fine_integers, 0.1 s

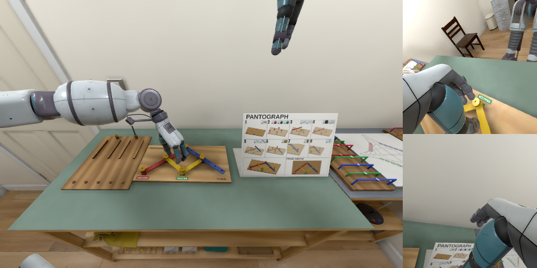R 689 -14 529, 0 0 -100, 99 -11 0, 119, tips 21 -14 152, 30 130 154, 6 130 155. L 545 285 114, 1 2 -100, 26 97 2, 40, tips 21 -28 153, 34 -89 155, 9 -89 154. Base. Camera 210 30 569, 72 27 -63, 35 -94 0
68891,-1352,52859,23400,20944,-37,11900,2131,-1362,15190,2994,12960,15360,576,13028,15451,54525,28503,11358,4042,31059,333,4029,2135,-2801,15287,3355,-8852,15452,897,-8889,15429,0,0,0

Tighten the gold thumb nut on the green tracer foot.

68917,-1380,52790,23370,20964,-24,11900,2124,-1353,15192,2996,12954,15362,572,13022,15453,53940,27194,11258,-1277,31253,113,3397,2135,-3101,15287,3354,-8412,15473,897,-8389,15429,-1,2,3
